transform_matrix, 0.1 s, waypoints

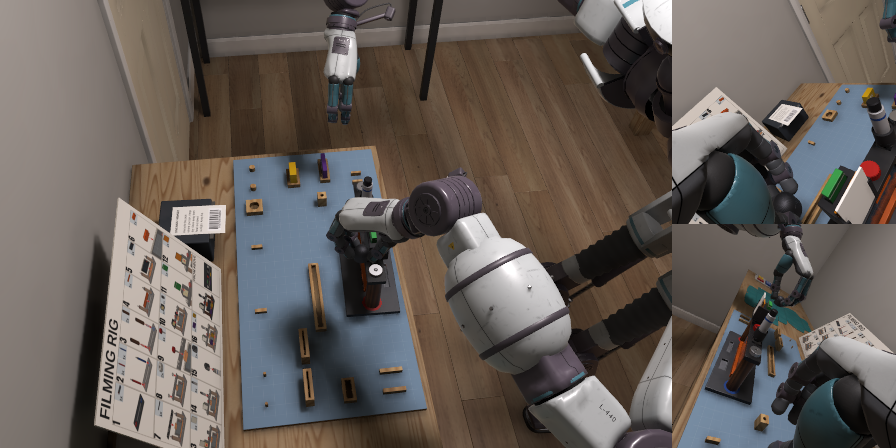R 664 -295 186, 7 20 -98, 29 93 21, 28, tips 21 33 153, 34 82 154, 9 83 154. L 681 103 215, 5 -3 -100, -86 51 -6, 19, tips 22 -37 153, 34 -76 155, 9 -76 154. Base. Camera 828 760 1167, -9 -60 -79, -99 13 1
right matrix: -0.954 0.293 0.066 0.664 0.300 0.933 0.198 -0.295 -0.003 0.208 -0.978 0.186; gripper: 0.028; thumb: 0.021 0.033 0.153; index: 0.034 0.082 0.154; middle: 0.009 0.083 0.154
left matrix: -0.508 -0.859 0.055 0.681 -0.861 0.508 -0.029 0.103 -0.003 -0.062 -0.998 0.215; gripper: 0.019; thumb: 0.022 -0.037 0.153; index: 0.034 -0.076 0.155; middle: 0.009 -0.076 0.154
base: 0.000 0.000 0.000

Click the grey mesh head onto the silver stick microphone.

right matrix: -0.952 0.299 0.068 0.664 0.307 0.932 0.193 -0.295 -0.006 0.204 -0.979 0.185; gripper: 0.029
left matrix: -0.522 -0.851 0.052 0.665 -0.853 0.521 -0.028 0.035 -0.003 -0.059 -0.998 0.248; gripper: 0.004; thumb: 0.023 -0.049 0.151; index: 0.033 -0.070 0.153; middle: 0.009 -0.070 0.153
